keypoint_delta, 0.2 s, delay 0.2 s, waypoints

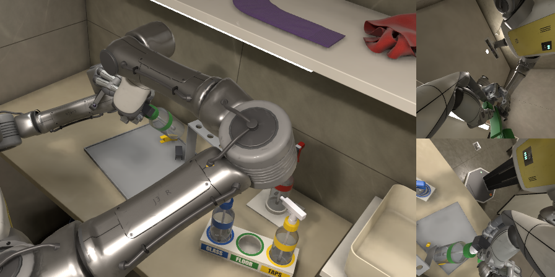R -96 610 853, 10 67 74, -54 66 -52, 17, tips 16 33 134, 25 66 135, 7 66 135, -11 47 60. L -139 609 898, 75 -1 -66, 42 78 47, 2, tips 16 -37 133, 18 -62 135, 7 -48 68, -11 -47 60. Base. Camera 976, 6 63 78, 99 -10 0

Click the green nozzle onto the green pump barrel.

R501500499490509495506490510t503530488i497484494m499485493r500500500 L500500499498496498502503502t500500499i500501500 B500500500
